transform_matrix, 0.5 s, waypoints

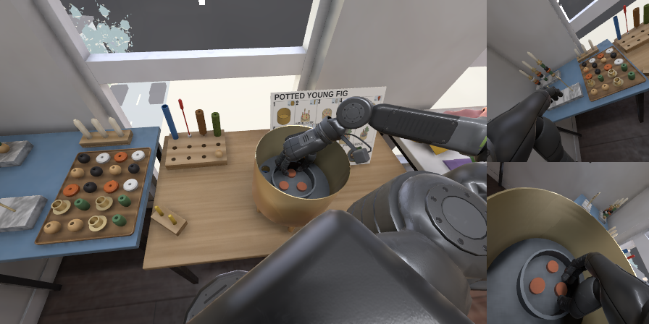R 250 -368 188, 3 -2 -100, 50 87 0, 26, tips 14 25 124, 24 66 125, 6 66 125, -10 43 56, -22 42 51. L 371 402 339, 0 0 -100, -97 26 0, 96, tips 14 31 112, 21 -124 112, 4 -125 113, -13 -125 110, -29 -121 89. Base. Head -36 52. Camera 63 -45 676, 48 -36 -80, -59 -81 2
right matrix: -0.866 0.500 0.028 0.250 0.499 0.866 -0.018 -0.368 -0.033 -0.002 -0.999 0.188; gripper: 0.026; thumb: 0.014 0.025 0.124; index: 0.024 0.066 0.125; middle: 0.006 0.066 0.125; ring: -0.010 0.043 0.056; little: -0.022 0.042 0.051
left matrix: -0.256 -0.967 -0.004 0.371 -0.967 0.256 -0.003 0.402 0.003 0.003 -1.000 0.339; gripper: 0.096; thumb: 0.014 0.031 0.112; index: 0.021 -0.124 0.112; middle: 0.004 -0.125 0.113; ring: -0.013 -0.125 0.110; little: -0.029 -0.121 0.089
base: 0.000 0.000 0.000
head: -0.629 0.904

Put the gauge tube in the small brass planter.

right matrix: -0.868 0.496 0.023 0.279 0.496 0.868 -0.014 -0.351 -0.027 -0.001 -1.000 0.288; gripper: 0.038; thumb: 0.015 0.020 0.124; index: 0.024 0.073 0.125; middle: 0.006 0.073 0.125; ring: -0.010 0.041 0.064; little: -0.021 0.039 0.059
left matrix: -0.262 -0.965 -0.004 0.371 -0.965 0.262 0.002 0.402 -0.001 0.005 -1.000 0.339; thumb: 0.015 0.031 0.112; index: 0.021 -0.124 0.111; little: -0.029 -0.121 0.088
base: 0.000 0.000 0.001
head: -0.627 0.903
